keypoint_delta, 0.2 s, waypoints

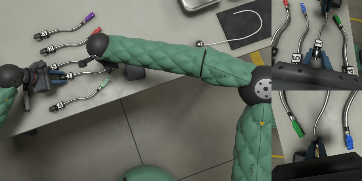R -108 942 242, 5 100 -8, -60 9 79, 11. L -304 940 194, 60 78 15, 25 -1 -97, 27. Camera 1783, 0 99 15, 100 0 0

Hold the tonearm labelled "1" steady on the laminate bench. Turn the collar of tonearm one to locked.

R520501475457504556470492538 L500499500492502526505501474
